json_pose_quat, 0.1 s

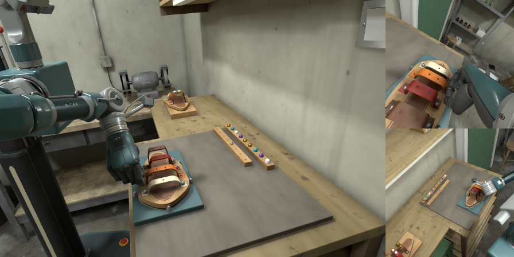R 411 -287 52, 19 3 -98, 23 -97 1, 1, tips 18 34 106, 19 55 108, 6 45 63, -10 43 56, -22 42 51. Base. Camera 560 -780 415, -1 91 -41, 100 -2 -8
{"arm": {"position": [0.411, -0.287, 0.052], "rotation": [0.005, -0.988, -0.116, -0.099], "gripper": 0.001, "thumb": [0.018, 0.034, 0.106], "index": [0.019, 0.055, 0.108], "middle": [0.006, 0.045, 0.063], "ring": [-0.010, 0.043, 0.056], "little": [-0.022, 0.042, 0.051]}, "base": [0.000, 0.000, 0.000]}

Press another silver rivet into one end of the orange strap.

{"arm": {"position": [0.411, -0.287, 0.048], "gripper": 0.000, "thumb": [0.018, 0.040, 0.103], "index": [0.020, 0.050, 0.105], "middle": [0.006, 0.045, 0.064], "little": [-0.022, 0.042, 0.052]}}
